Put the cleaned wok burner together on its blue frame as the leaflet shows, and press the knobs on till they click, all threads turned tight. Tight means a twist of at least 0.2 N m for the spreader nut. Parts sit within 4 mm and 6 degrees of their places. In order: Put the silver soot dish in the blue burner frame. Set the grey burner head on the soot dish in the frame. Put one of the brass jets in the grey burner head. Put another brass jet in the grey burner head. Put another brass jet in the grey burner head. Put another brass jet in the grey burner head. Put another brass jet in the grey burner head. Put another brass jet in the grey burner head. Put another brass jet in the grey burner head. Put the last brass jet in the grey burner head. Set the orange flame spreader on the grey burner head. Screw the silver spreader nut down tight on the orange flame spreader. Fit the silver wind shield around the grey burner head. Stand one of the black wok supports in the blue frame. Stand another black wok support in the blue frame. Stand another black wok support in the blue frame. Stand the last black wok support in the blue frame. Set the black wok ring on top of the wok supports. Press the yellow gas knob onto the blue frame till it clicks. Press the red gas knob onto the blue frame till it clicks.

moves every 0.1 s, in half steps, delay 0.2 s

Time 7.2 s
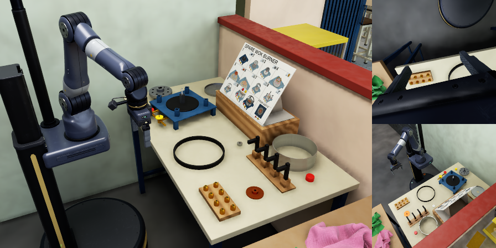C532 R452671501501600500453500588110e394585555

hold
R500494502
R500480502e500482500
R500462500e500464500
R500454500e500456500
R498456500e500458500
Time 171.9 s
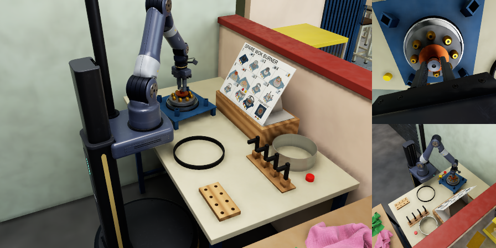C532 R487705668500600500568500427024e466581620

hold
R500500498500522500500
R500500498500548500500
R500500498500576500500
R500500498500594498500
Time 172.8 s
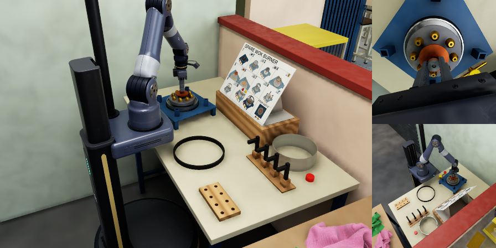C532 R487705668500600500483500401024e466581620

R500500498500606498500
R500500498500606500500
R500500498500606500500
R502500498500606498500
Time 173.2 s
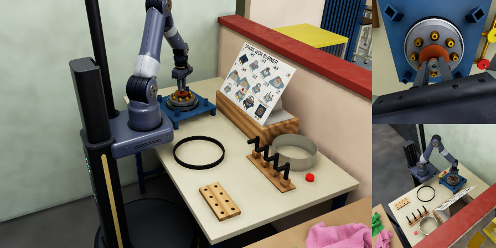C532 R487705668500600500417500444024e466581620

R502500500500604498500
R502500500500604498500
R502500500500606498500
R502500500500608498500
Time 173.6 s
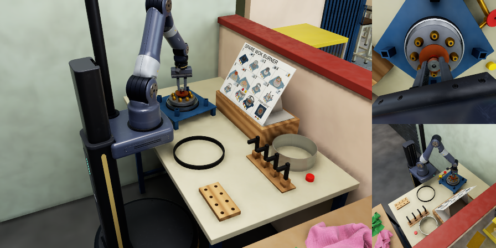C532 R487705668500600500400500509024e466581620

R502500500500608498500
R502500498500606498500
R502500498500606498500
R502500498500604498500
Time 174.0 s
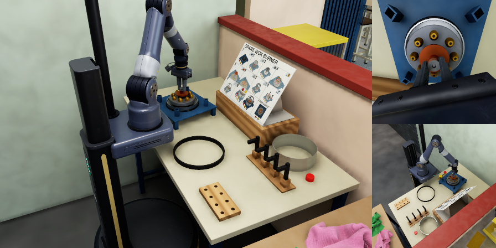C532 R487705668499600500446499584024e466581620

R502500498500604496500
R502500498498604496500
R502500498498608498500
R502500498500608498500
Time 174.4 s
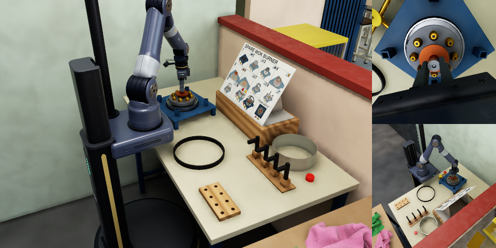C532 R487705668500600500511500599024e466581620

R502500498500606498500
R502500498500606498500
R502500498500604498500
R502500498500602498500
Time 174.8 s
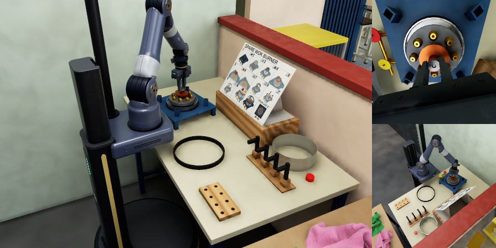C532 R487705668500600500585500553024e466581620

R502500498500584498500
R502500498500562498500
R502500498500532498500
hold
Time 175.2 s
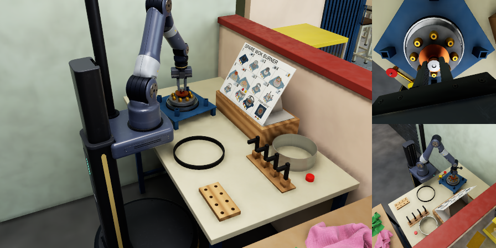C532 R487705668499600500600501497024e466581620

hold
R502500498500500498511
hold
hold
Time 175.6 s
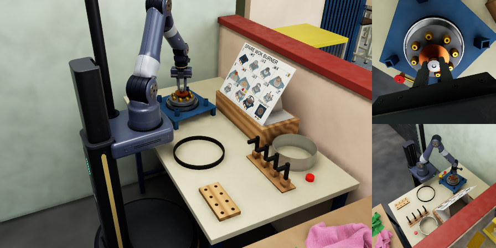C532 R487705668500600500599501488026e466581620

hold
R498498498500496500500
R500498498500478500500
R500498498500454500500
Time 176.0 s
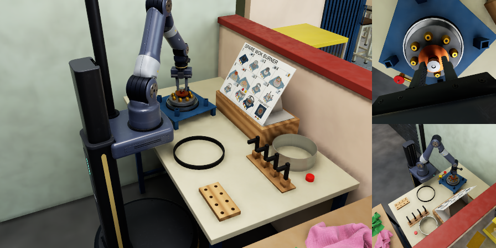C532 R487705668500600500599500488035e466581620

R500498498500428500500
R500498498500406502500
R500500496500398502500
R500500496500396500500
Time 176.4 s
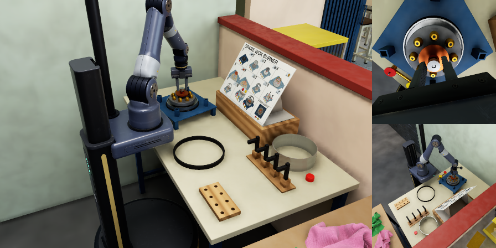C532 R487705668500600500596500529035e466581620

R500498498500396500500
R500498498500398500500
R500500498500398502500
R500500498500396502500
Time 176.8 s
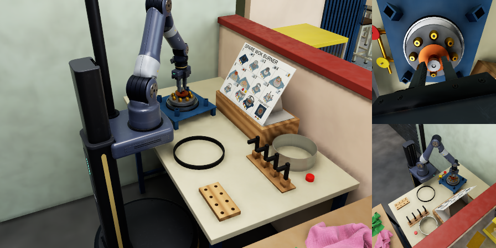C532 R487705668500600500547500588035e466581620

R500498498500396500500
R500498498500394500500
R500498498500396500500
R500500498500398500500
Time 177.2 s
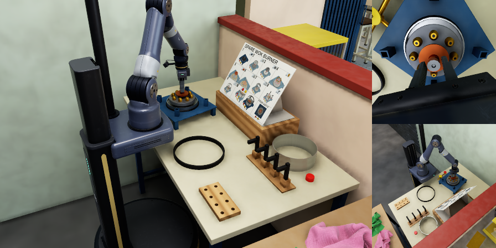C532 R487705668500600500461500592035e466581620

R500498498500396500500
R500498498498396502500
R500498498498396502500
R500500498500394500500
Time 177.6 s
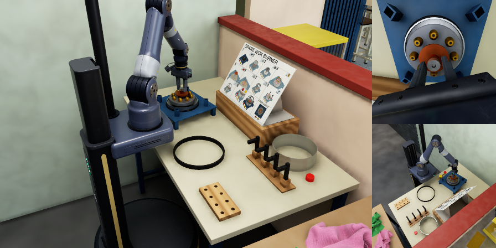C532 R487705668500600500408500539035e466581620

R500500498502396500500
R500498498500396500500
R500498496500396500500
R500498498500396502500
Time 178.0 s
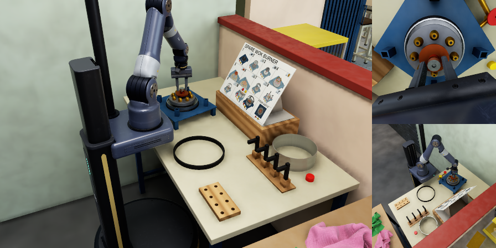C532 R487705668500600500407500463035e466581620

R502500498500396502500
R500500498500396500500
R500498498500398500500
R500498498500396500500
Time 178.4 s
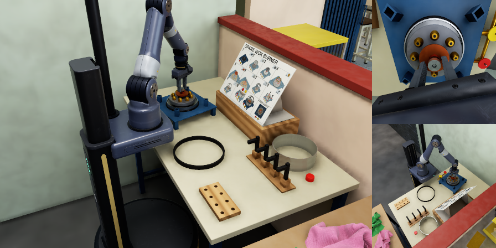C532 R487706668500600500453500412035e466581620

R500498498500396500500
R500498498500400500500
R500498498500418500500
R500500498500442500500
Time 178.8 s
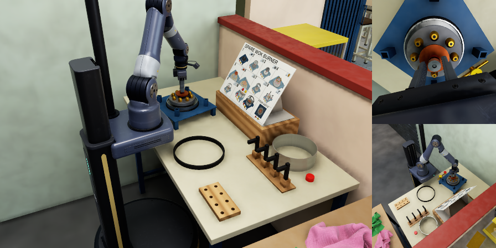C532 R487705668500600500537500407035e466581620

R500500498500468500500
hold
hold
R500498496500500500465
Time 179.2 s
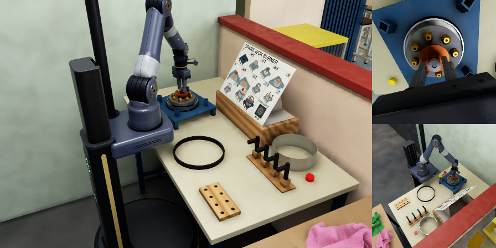C532 R487705668500600500561500421035e466581620

hold
hold
hold
R500500498500504500500
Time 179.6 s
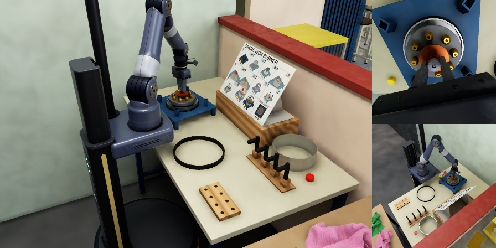C532 R487705668500600500561500421024e466581620

R500500498500522500500
R500500498502544500500
R500500498502572500500
R500500498500594500500
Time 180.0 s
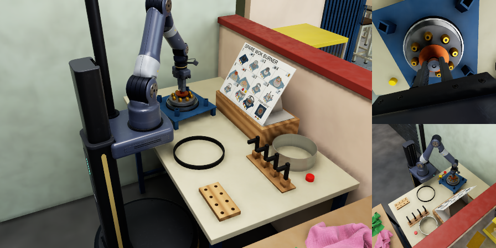C532 R487705668500600500551500414024e466581620

R500500498500604500500
R500500498502602500500
R500500498502604498500
R500500500500604498500
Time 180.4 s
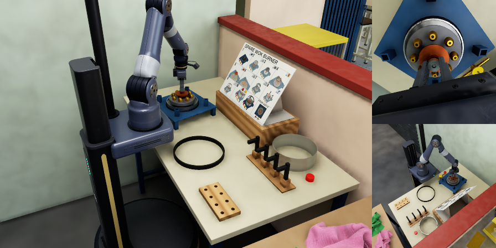C532 R487705668500600500484500401024e466581620

R500500500500606498500
R500500500500604498500
R500500500500602498500
R500500500502604498500
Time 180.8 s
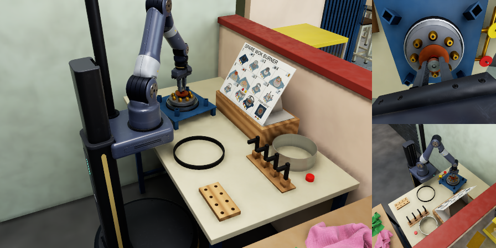C532 R487705668500600500414500449024e466581620

R502500500502604498500
R502500500500604498500
R502500500500606498500
R502500500502604498500
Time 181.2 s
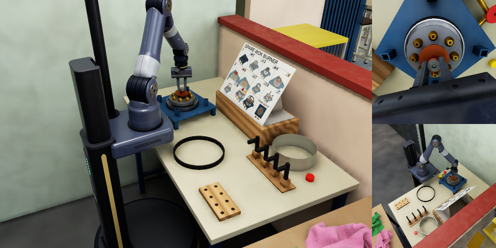C532 R487705668499600500401500515024e466581620

R502500500500604498500
R502500500500604498500
R502500500500604496500
R502500500500604496500
